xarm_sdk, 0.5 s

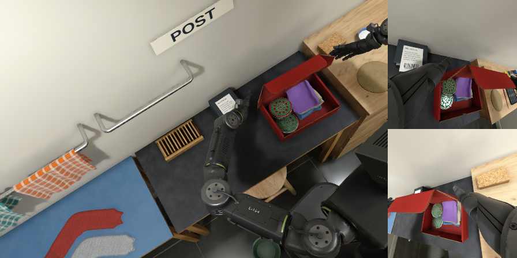R 427 -385 244, -7 94 -34, 74 -18 -64, 25, tips 47 87 63, 22 120 82, 4 129 86, -14 122 82, -33 103 72. L 531 -55 243, -50 -80 -32, -77 23 60, 23, tips 47 -87 62, 22 -118 85, 4 -129 86, -15 -122 82, -33 -104 71. Base. Camera 138 340 1502, 38 -10 -92, -67 -72 -19
right.set_servo_cartesian([427.0, -385.3, 244.5, -117.9, -43.4, 24.0])
right.set_gripper_position(263)
right.move_thumb(46.9, 87.0, 62.8)
right.move_index(22.5, 120.3, 81.7)
right.move_middle(3.9, 128.8, 86.0)
right.move_ring(-14.5, 121.5, 81.8)
right.move_little(-33.1, 103.0, 71.9)
left.set_servo_cartesian([530.9, -54.9, 243.2, 118.6, -47.2, -53.6])
left.set_gripper_position(248)
left.move_thumb(47.0, -87.3, 62.4)
left.move_index(21.8, -118.0, 84.7)
left.move_middle(3.6, -128.7, 86.0)
left.move_ring(-15.0, -121.6, 82.3)
left.move_little(-33.4, -103.6, 71.2)
base.move(0.0, 0.0, 0.0)

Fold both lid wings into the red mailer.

right.set_servo_cartesian([423.6, -380.3, 252.3, -118.2, -41.9, 27.8])
right.set_gripper_position(260)
right.move_thumb(46.8, 87.0, 62.9)
right.move_index(22.4, 120.3, 81.6)
right.move_middle(4.0, 128.7, 86.0)
right.move_ring(-14.4, 121.4, 81.9)
left.set_servo_cartesian([518.2, -48.2, 252.1, 118.6, -42.8, -59.6])
left.set_gripper_position(245)
left.move_thumb(47.1, -87.4, 62.5)
left.move_index(22.1, -120.3, 81.3)
left.move_middle(3.6, -128.7, 86.1)
left.move_ring(-15.0, -121.2, 81.6)
left.move_little(-33.4, -102.9, 71.9)
